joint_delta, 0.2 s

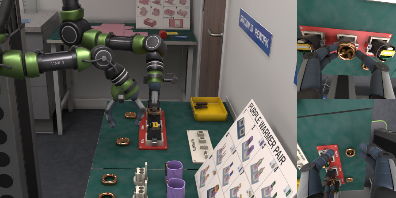R joints -15 -30 123 -12 -55 -162, 333 -174 118, 0 0 -100, -100 0 0, 61, tips 0 -40 145, 12 39 147, -12 39 146. L joints -22 0 94 38 -79 110, 431 6 88, -1 0 -100, 0 -100 0, 43, tips 0 31 145, 12 -30 146, -12 -29 146. Torso joints 741. Base. Camera 410 -1378 706, 0 92 -39, 100 1 1

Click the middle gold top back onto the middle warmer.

R500500500500500500501t500500500i500500500m500500500 L499500495500506497486t500485497i500512497m500512497 B500500500
